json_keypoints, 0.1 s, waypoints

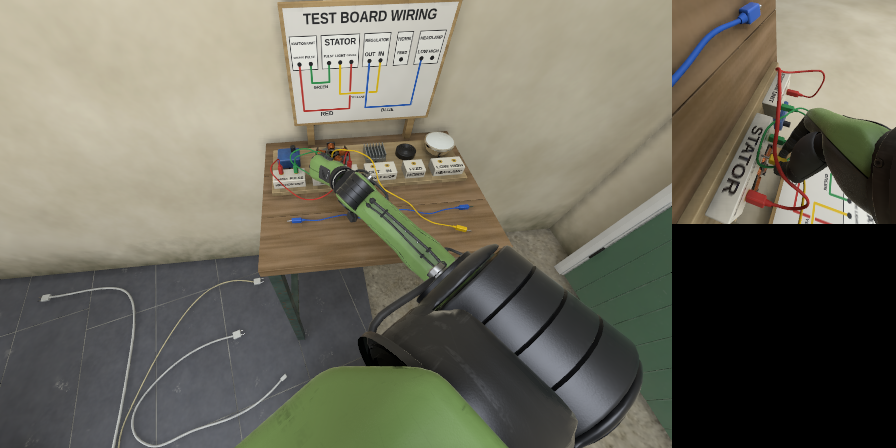R 580 -407 81, 54 -73 -41, 81 59 2, 1, tips 15 36 124, 16 59 126, 7 45 63, -10 42 57. Base. Camera 107 -46 613, 46 -37 -81, -63 -78 0
{"arm": {"points": [514.7, -319.5, 130.2, 571.4, -413.5, 80.6, 588.2, -401.3, 81.0], "thumb": [15.4, 35.9, 124.5], "index": [15.9, 58.6, 125.7], "middle": [6.7, 44.9, 63.4], "ring": [-9.8, 42.3, 56.9]}, "base": [0.0, 0.0, 0.000]}

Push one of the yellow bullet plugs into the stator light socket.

{"arm": {"points": [515.7, -328.3, 130.8, 572.7, -421.9, 80.8, 588.9, -410.1, 81.4], "thumb": [16.2, 43.4, 122.4], "index": [17.0, 51.0, 123.5], "middle": [6.6, 45.0, 63.1], "ring": [-9.8, 42.4, 56.1]}, "base": [0.3, 0.0, 0.000]}
